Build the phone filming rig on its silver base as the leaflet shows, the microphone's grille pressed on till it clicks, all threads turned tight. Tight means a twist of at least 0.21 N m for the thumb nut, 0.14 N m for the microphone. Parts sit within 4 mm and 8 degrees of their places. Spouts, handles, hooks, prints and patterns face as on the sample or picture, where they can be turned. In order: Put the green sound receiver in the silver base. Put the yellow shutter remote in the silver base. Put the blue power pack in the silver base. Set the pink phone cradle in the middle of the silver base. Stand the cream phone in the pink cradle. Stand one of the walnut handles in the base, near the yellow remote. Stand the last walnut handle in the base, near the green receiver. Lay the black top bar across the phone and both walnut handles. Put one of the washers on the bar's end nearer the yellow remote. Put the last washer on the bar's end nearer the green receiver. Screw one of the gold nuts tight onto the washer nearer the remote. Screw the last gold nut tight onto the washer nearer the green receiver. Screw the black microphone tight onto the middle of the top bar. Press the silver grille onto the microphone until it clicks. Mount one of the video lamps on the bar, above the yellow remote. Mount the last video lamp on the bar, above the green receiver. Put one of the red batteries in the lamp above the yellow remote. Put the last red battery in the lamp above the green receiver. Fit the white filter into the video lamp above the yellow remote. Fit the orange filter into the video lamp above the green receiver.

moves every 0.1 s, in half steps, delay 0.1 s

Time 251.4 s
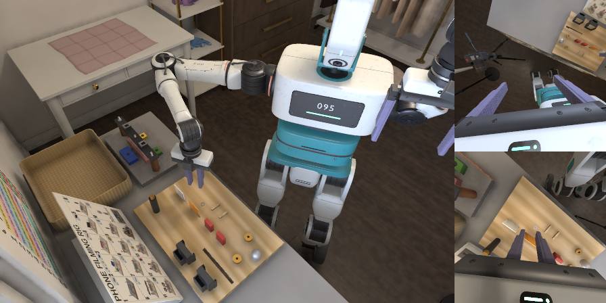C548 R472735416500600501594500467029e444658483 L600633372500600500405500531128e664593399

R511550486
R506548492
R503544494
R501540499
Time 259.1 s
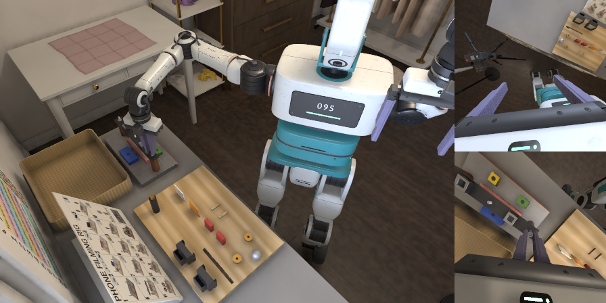C548 R424731455500600500594500466014e461655520 L600633372500600500405500531128e664593399

R499504501
R500508500
hold
hold
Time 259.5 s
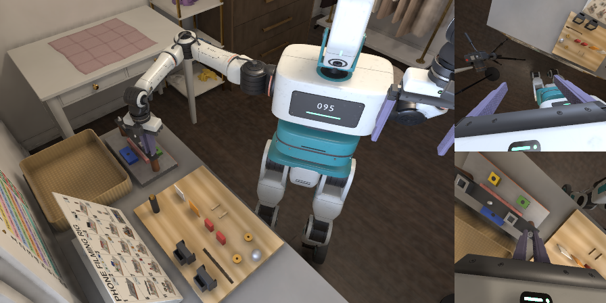C548 R424732455500600500594500466014e461655520 L600633372500600500405500531128e664593399

hold
hold
R500502500
R500506500
R500510500
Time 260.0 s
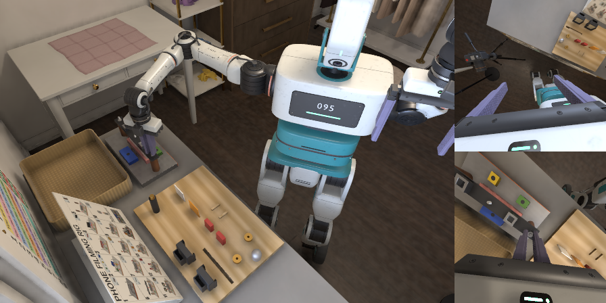C548 R424733455500600500594500466014e461655520 L600633372500600500405500531128e664593399

R500510500
R500510500
R499510501
R499510501
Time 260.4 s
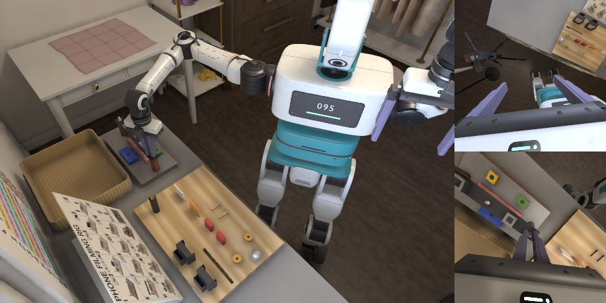C548 R424735455500600500594500466014e460655520 L600633372500600500405500531128e664593399

R500510500
R500508500
hold
hold
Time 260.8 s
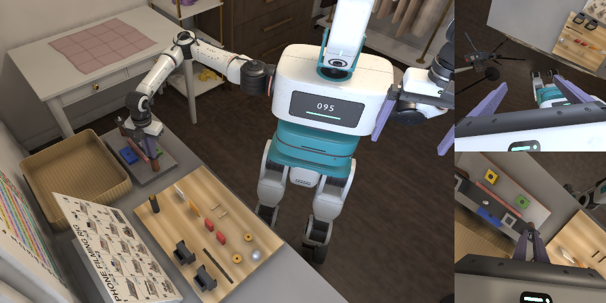C548 R424736456500600500594500466014e460655520 L600633372500600500405500531128e664593399

R500502500500500500529
hold
hold
hold
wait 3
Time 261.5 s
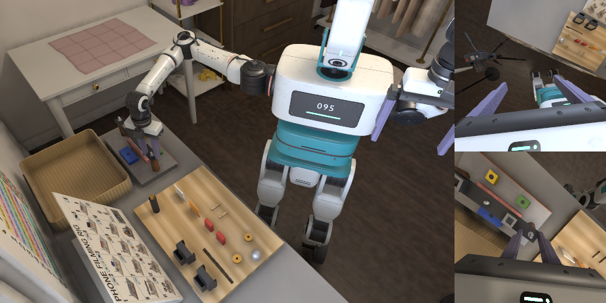C548 R424736456500600500594500466043e460655520 L600633372500600500405500531128e664593399

hold
R501494499
R503478500
R503458497e503508506
R506440494
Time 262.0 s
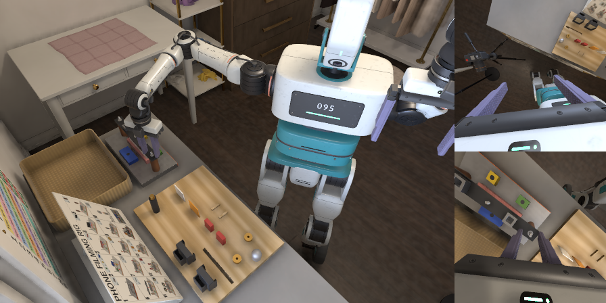C548 R424731455500600500594500466043e461656521 L600633372500600500405500531128e664593399

R519442476
R543462450500498500500
R559484429501496499500
R565504423501496499500
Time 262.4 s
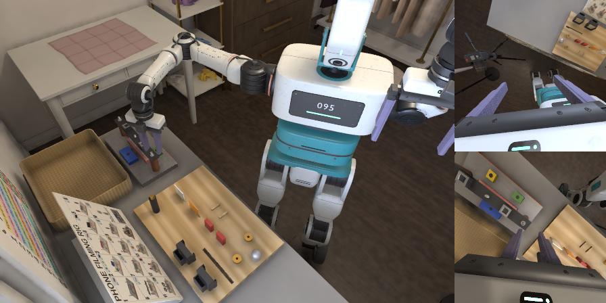C548 R432723446500600500594500467043e458655517 L600633372500600500405500531128e664593399

R566514422500496500500
R567516420500494500500
R567514420
R566514419499496499500
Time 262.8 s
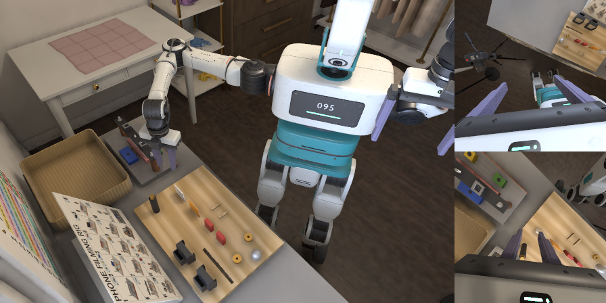C548 R447726428500600501595501470043e450655503 L600633372500600500405500531128e664593399

R565516420499496499500
R566516422499496499500
R566514422499496499500
R566514422500496500500
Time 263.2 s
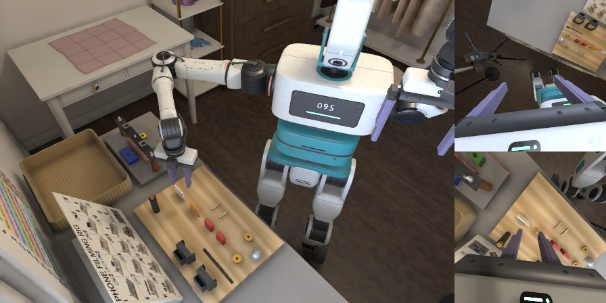C548 R460729413500600500596500473043e445657489 L600633372500600500405500531128e664593399

R566516422499496501500e490506401
R565516420497496500500e498500401
R565514420499494499500e507506398
R566514422
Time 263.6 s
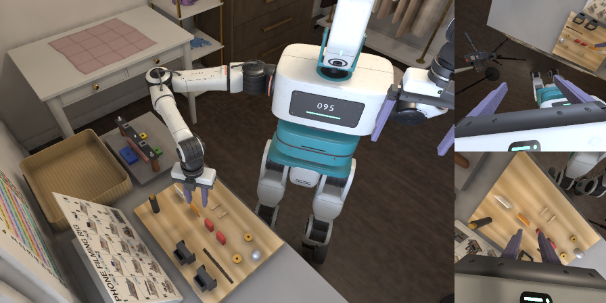C548 R476732393500600501597500477043e444659460 L600633372500600500405500531128e664593399

R567516423500496500500
R567514420497496500500
R567514420497496500500
R565514420499496499500
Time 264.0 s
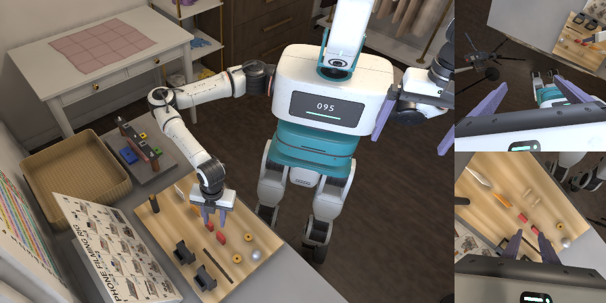C548 R491736376500600501598500479043e450662438 L600633372500600500405500531128e664593399

R563518424499496499500
R557526430497496500500
R545536445499496501500
R529546466
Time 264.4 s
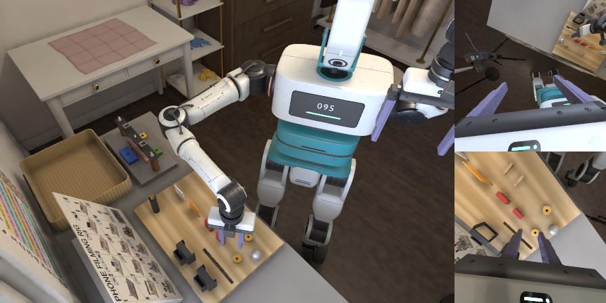C548 R504742361500600501598500482043e461666422 L600633372500600500405500531128e664593399

R514546483
R504540493
R500526497
R500512500
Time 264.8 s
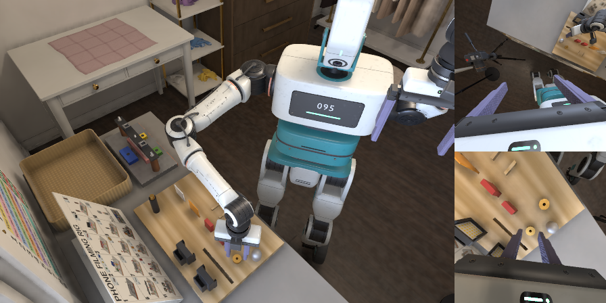C548 R506750359500600501598501483043e464670420 L600633372500600500405500531128e664593399

hold
hold
hold
hold
R500510500e500498500
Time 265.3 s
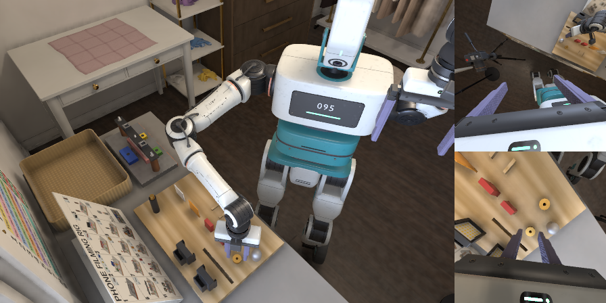C548 R506750359500600500598500483043e464670420 L600633372500600500405500531128e664593399

R500522500e503500497
R501528501e503510500
R501526501
R500522500
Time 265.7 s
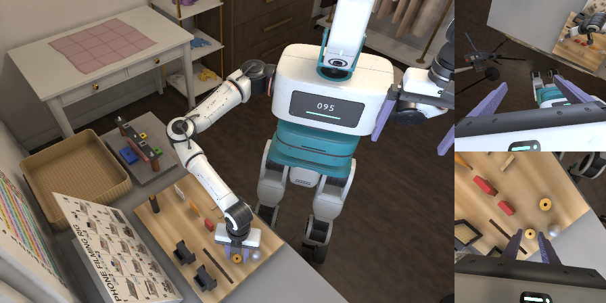C548 R506755359500600500598500483043e464671419 L600633372500600500405500531128e664593399

R500520500
R500512500
hold
hold
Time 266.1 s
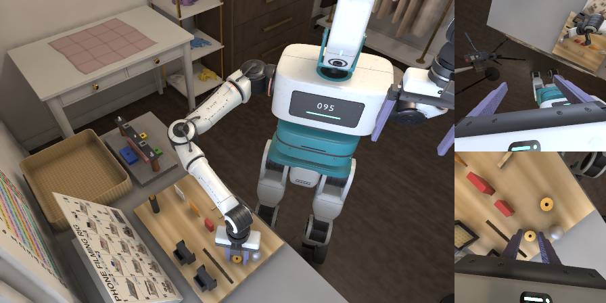C548 R506758359500600500598500483043e465673419 L600633372500600500405500531128e664593399

R500500500500500500480
hold
hold
hold
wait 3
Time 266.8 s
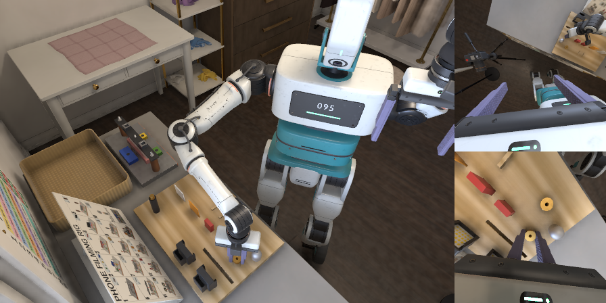C548 R506758359500600500598500483027e465673419 L600633372500600500405500531128e664593399

R500500500500500500493
R500500500500500500504
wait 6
R500486500
R499470501
R490450510
R480438525500498500500
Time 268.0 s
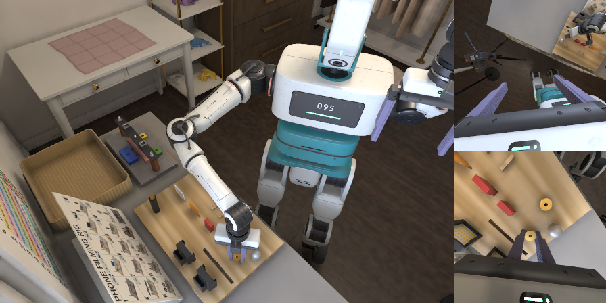C548 R505752360500600500598500483027e463670421 L600633372500600500405500531128e664593399

R460446548500496500500
R444464569501496499500
R435476577501496499500
R433480580501494499500
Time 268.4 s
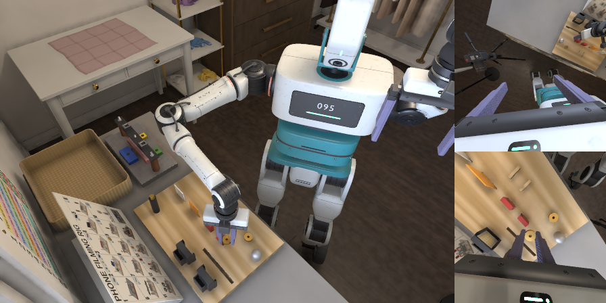C548 R494743373500600499599500486027e452665435 L600633372500600500405500531128e664593399

R433482580501494501500
R433482580501494501500
R433482580
R433482580503496500500
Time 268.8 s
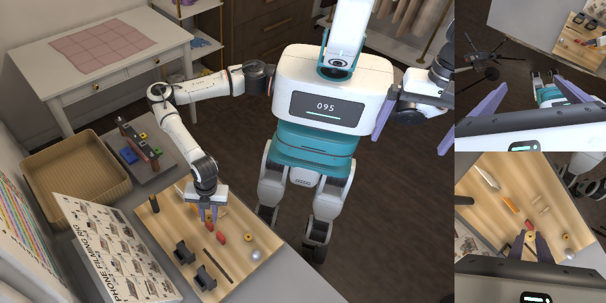C548 R479739391500600499599500490027e444662457 L600633372500600500405500531128e664593399

R434482581503494500500
R433482580500494500500
R433482580500496500500
R434484581503496500500
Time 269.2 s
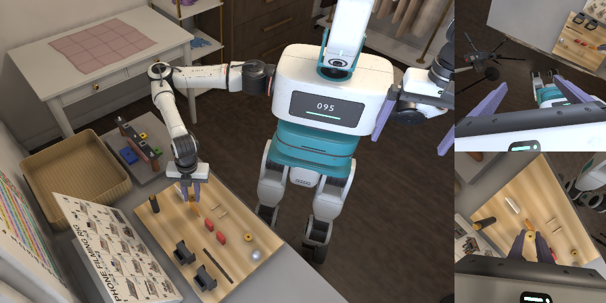C548 R464735409500600499600500494027e444659481 L600633372500600500405500531128e664593399

R433484580503494500500
R434482578500494500500
R433482580500496500500
R433482580501496501500e532496575
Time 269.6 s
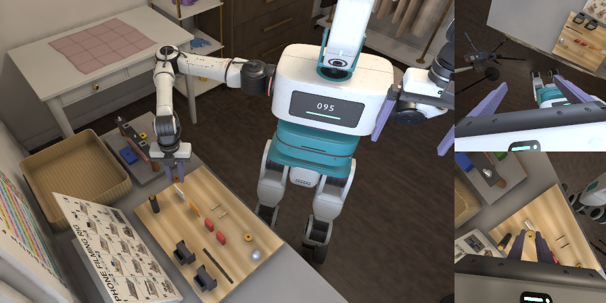C548 R449731426500600499600500498027e449655501 L600633372500600500405500531128e664593399

R433482580501494501500e533502568
R433482580501494501500e536500563
R433482580501496501500e533496551
R433482580501496501500e532498544
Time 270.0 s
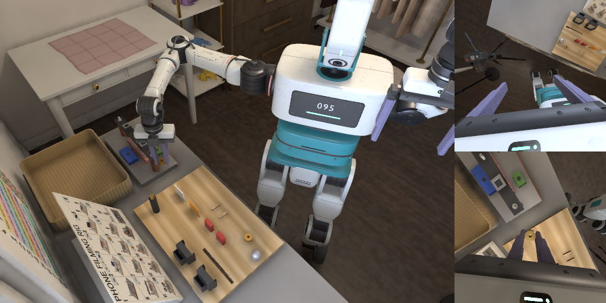C548 R434727444500600500600500501027e457655515 L600633372500600500405500531128e664593399

R433482580500494500500e529500539
R433482580500494500500
R433482580501494501500
R433482580
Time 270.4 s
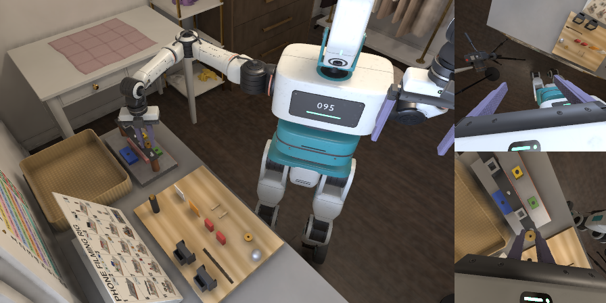C548 R419723461500600499600500506027e463655523 L600633372500600500405500531128e664593399

R434482578501496501500e510500510
R433482580501494501500e507502507
R433482580501494501500e501502501
R433480580501494501500e493496493
